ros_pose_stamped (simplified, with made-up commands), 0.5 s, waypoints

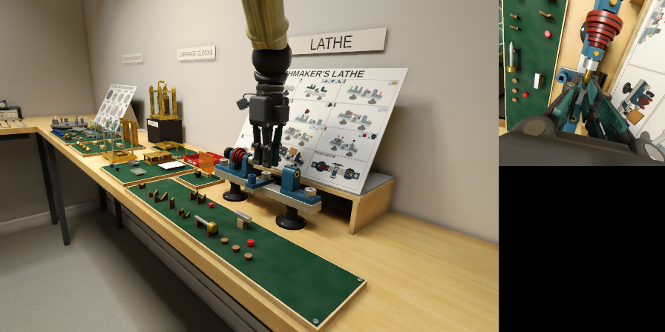R 838 -112 126, 0 1 -100, 100 -9 0, 12. Base. Camera 312 -523 305, 72 63 -29, 67 -74 3
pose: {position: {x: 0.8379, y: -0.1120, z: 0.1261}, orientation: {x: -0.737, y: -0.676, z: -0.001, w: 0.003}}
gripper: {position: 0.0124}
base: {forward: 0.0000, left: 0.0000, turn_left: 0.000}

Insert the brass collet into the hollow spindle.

pose: {position: {x: 0.8383, y: -0.0988, z: 0.1260}, orientation: {x: -0.737, y: -0.676, z: -0.003, w: 0.004}}
gripper: {position: 0.0004}
base: {forward: 0.0000, left: 0.0000, turn_left: 0.001}
